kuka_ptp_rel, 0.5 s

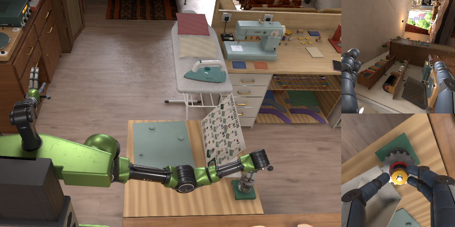R joints 81 61 55 33 -92 128, 253 -910 898, -2 0 -100, -94 35 1, 29, tips 0 -23 145, 12 23 147, -12 23 147. L joints 0 18 138 0 -87 0, 642 220 1121, 95 0 32, 32 0 -95, 126, tips 0 75 145, 12 -74 147, -12 -74 147. Torso joints 422. Base. Camera -622 -440 2203, 70 -3 -71, 3 -100 7

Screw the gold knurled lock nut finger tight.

R: PTP_REL {A1 0.31, A2 6.84, A3 -14.12, A4 3.03, A5 -5.60, A6 -18.11}
R: GRIP(16.3)
R: SET_thumb({thumb_x 0.0, thumb_y 2.3, thumb_z -0.6})
R: SET_index({index_x 0.0, index_y -6.4, index_z 0.1})
R: SET_middle({middle_x 0.0, middle_y -2.6, middle_z 0.1})
L: PTP_REL {A1 0.03, A2 0.03, A3 0.02, A4 0.04, A5 -0.05, A6 0.00}
